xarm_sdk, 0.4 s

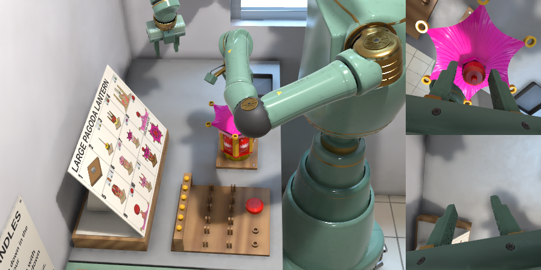R 538 -198 263, 6 -26 -96, -97 -22 0, 50. L 343 32 211, 0 0 -100, 25 -97 0, 46. Base. Camera 474 1182 1220, -2 -72 -70, -100 7 -5
right.set_servo_cartesian([538.2, -198.5, 263.5, 179.9, -15.6, -77.0])
right.set_gripper_position(386)
left.set_servo_cartesian([343.3, 31.5, 210.9, 180.0, 0.2, 14.2])
left.set_gripper_position(356)
base.move(0.0, 0.0, 0.0)

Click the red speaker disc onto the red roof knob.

right.set_servo_cartesian([538.0, -198.5, 263.6, 179.9, -15.6, -77.0])
left.set_servo_cartesian([341.4, 35.4, 255.4, 179.9, 0.2, 14.2])
base.move(0.0, -0.1, 0.0)
